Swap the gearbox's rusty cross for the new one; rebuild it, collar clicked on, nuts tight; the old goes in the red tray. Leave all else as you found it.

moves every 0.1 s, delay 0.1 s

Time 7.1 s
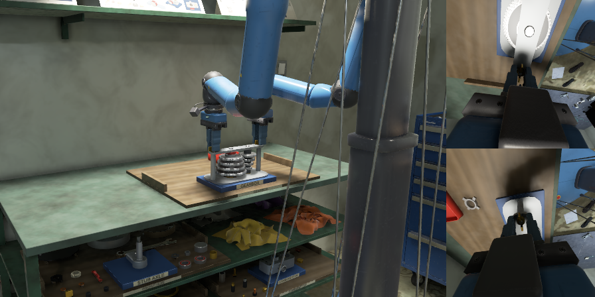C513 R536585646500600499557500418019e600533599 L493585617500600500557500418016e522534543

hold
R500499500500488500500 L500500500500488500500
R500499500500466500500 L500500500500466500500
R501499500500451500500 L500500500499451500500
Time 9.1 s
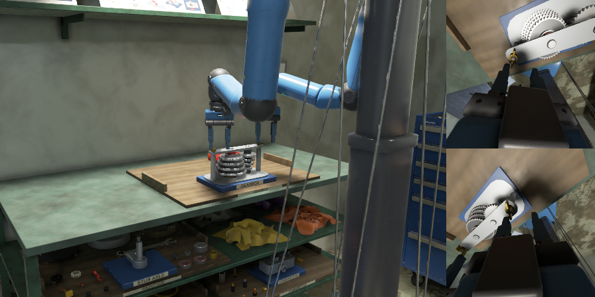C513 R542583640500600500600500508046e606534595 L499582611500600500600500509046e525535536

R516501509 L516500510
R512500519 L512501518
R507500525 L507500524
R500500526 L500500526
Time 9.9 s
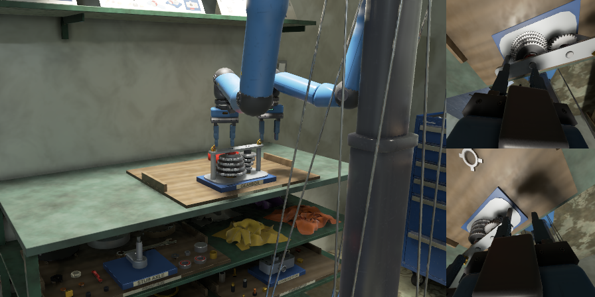C513 R545583654500600499600500508046e603533600 L502583625500600499600500509045e523533547

R483499490 L483499491
R487499482 L488500482
R493499477 L494500476
R501499474 L501500474
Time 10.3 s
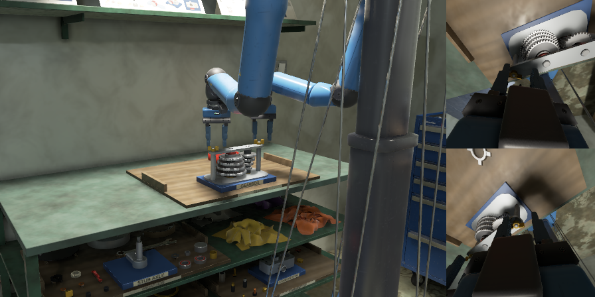C513 R538583649501600500600499508045e600533600 L496582620500600500600500508045e522533546

R508500474 L507500474
R513500481 L513500480
R517500489 L517500489
R518500500 L518500500
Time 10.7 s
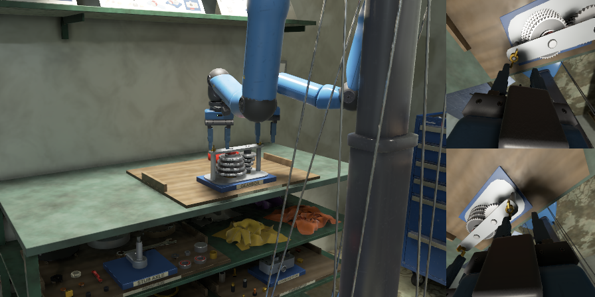C513 R542583640500600500600500508046e605534595 L499582610500600500600500509046e525535536

R517500510 L517500510
R513500518 L513500518
R507500523 L507499524
R499500526 L500499526
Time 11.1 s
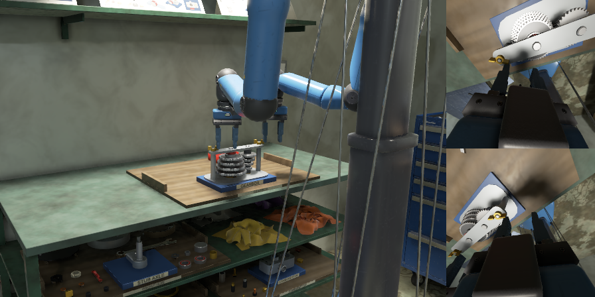C513 R548583644500600499600500509046e609535593 L505583615500600500600500509046e525535538

R493500525 L493499525
R487500519 L487500518
R483499511 L483500510
R482499500 L482499500
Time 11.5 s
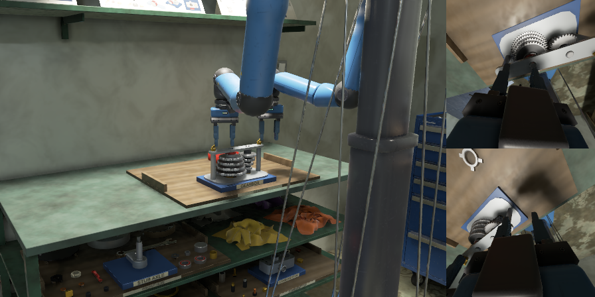C513 R545583654500600499600500508046e603533600 L502582625500600500600500509045e523533547

R483499490 L483499491
R487499482 L487499482
R493499476 L493500476
R501499474 L501500474
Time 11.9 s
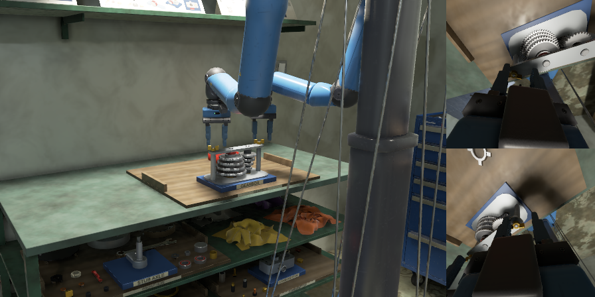C513 R538583649501600500600499508045e600533600 L496582620500600500600500508045e521533546

R508499474 L507500474
R513499481 L513499481
R517500489 L517499489
R518500500 L518500500
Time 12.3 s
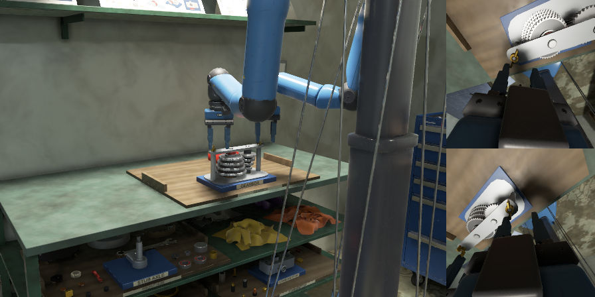C513 R542582640500600500600500508046e605534595 L499582610500600500600500509046e525535537

R517500509 L518500510
R513500518 L513500518
R507500524 L507499524
R499500526 L499499526
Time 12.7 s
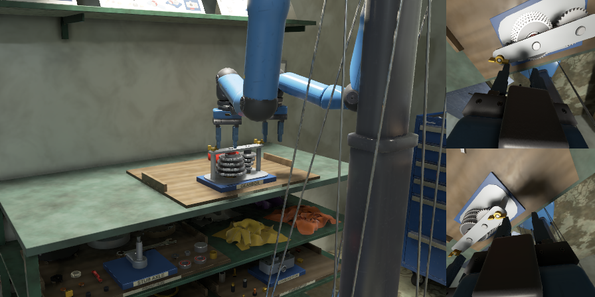C513 R548582644500600499600500508046e609535593 L505582615500600500600500509046e525535538

R493500525 L492499525
R487500519 L487500518
R483499510 L483500510
R482498499 L482499500
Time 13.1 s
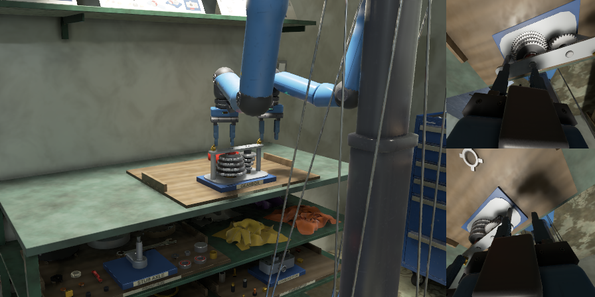C513 R545583654500600499600500508046e603533600 L502582625500600500600500509045e523533547

R483499491 L483499491
R487499482 L488499482
R493499476 L494500476
R501499474 L501500474
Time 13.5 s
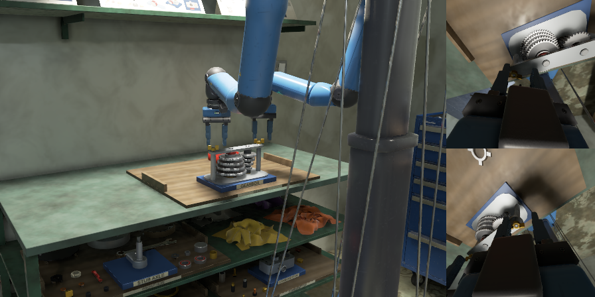C513 R538582649501600500600499508046e600533600 L496582620500600500600500508045e521533546

R507499474 L507500474
R514499480 L513499480
R518499489 L517499489
R518500500 L518500500
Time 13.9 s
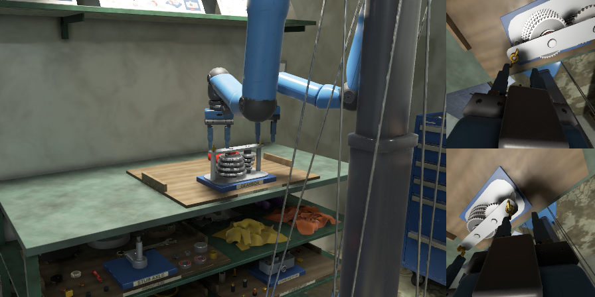C513 R542582640500600500600500508046e605534595 L499582610500600501600500509046e525535536

R517501509 L518500510
R513501518 L513500519
R507500524 L507499524
R499499526 L499499525
